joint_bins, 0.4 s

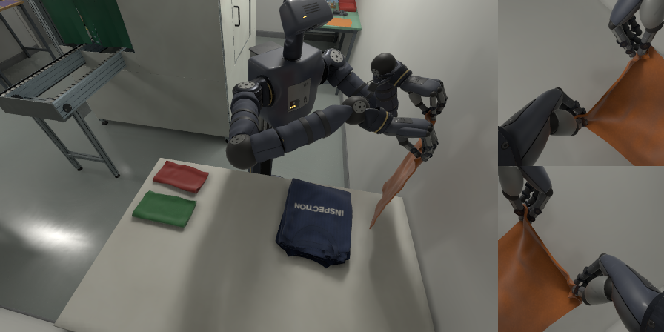R joints 99 40 -77 108 50 -48 40, 613 -33 1302, 60 23 -77, 55 58 60, 0, tips 18 39 125, 21 55 127, 4 48 125, -13 47 122, -28 49 109. L joints 63 13 -29 128 -2 -115 19, 543 153 1301, 60 23 -77, -80 7 -60, 0, tips 15 -45 124, 23 -54 127, 3 -47 125, -13 -47 121, -28 -49 109. Torso joints 760. Base. Camera 712 -673 1767, -54 38 -75, 58 81 -1

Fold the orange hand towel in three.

128 129 128 129 128 128 129 0 128 128 128 128 128 128 128 128 128 128 128 128 128 128 128 129 127 127 127 127 128 128 0 128 128 128 128 128 128 128 128 128 128 128 128 128 128 128 128 128 128 118
